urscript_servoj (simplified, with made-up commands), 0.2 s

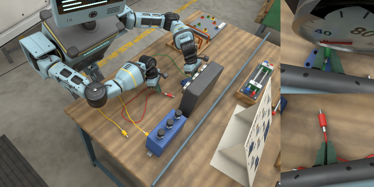R joints 114 -5 -84 84 59 -86 64, 519 149 18, 39 17 -91, 42 -91 1, 3. L joints 112 57 -74 100 63 -75 46, 637 342 57, 53 2 -85, 6 -100 1, 16. Torso joints 337. Base. Camera 899 -490 928, -38 48 -79, 72 69 6
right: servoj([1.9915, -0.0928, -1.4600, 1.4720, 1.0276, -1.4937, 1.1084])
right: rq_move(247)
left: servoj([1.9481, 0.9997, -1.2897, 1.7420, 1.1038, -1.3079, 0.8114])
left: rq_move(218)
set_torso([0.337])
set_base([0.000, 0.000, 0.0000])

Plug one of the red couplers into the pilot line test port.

right: servoj([1.9910, -0.0963, -1.4613, 1.4744, 1.0229, -1.5001, 1.1235])
right: rq_move(255)
left: servoj([1.9486, 0.9991, -1.2899, 1.7412, 1.1085, -1.3104, 0.8092])
left: rq_move(254)
set_base([0.000, 0.000, -0.0001])
